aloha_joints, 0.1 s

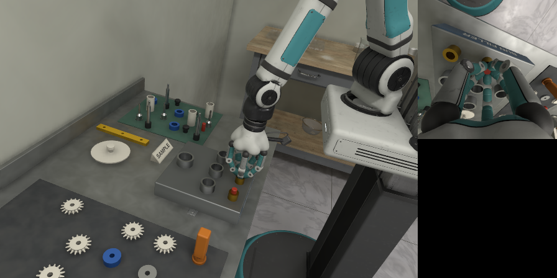R joints -35 24 136 4 19 -23, 351 208 90, 0 2 -100, 59 81 2, 10, tips 0 -13 146, 12 -4 147, 8 10 147, -8 11 146, -13 -4 146. Torso joints 734. Base. Camera 329 923 638, 15 -82 -54, -95 -27 15
[-0.603, 0.415, 2.377, 0.065, 0.338, -0.402, 0.06, 0.000, -0.013, 0.146, 0.012, -0.004, 0.147, 0.008, 0.010, 0.147, -0.008, 0.011, 0.146, -0.013, -0.004, 0.146, 0.734, 0.000, 0.000, 0.000]

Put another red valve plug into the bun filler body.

[-0.604, 0.429, 2.376, 0.066, 0.326, -0.403, 0.00, 0.000, -0.004, 0.141, -0.001, 0.001, 0.139, -0.001, -0.003, 0.138, 0.000, 0.000, 0.139, -0.001, 0.000, 0.139, 0.734, 0.000, 0.000, 0.000]
